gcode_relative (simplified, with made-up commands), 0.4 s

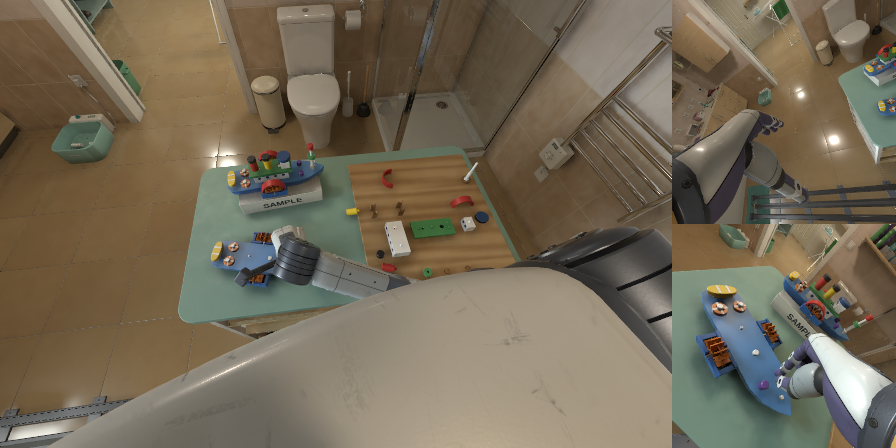R 402 -13 84, 0 0 -100, 100 1 0, 0, tips 14 41 124, 17 52 126, 6 44 65, -10 42 58, -22 41 53. L 338 506 532, 0 0 -100, -100 0 0, 96, tips 15 12 123, 21 -106 124, 4 -106 125, -13 -107 122, -28 -104 102. Base. Head -23 60. Camera 111 -26 708, 46 -19 -87, -39 -92 0

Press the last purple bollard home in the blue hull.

T1 G91 G1 X-8.6 Y5.6 Z-13.9 A0.0 B0.0 C0.0 S0.2
T1 M100 (thumb) -0.1 -1.0 0.3
T1 M100 (middle) 0.0 0.1 1.3
T1 M100 (ring) 0.2 -0.6 1.2
T1 M100 (little) 0.4 -0.4 1.1
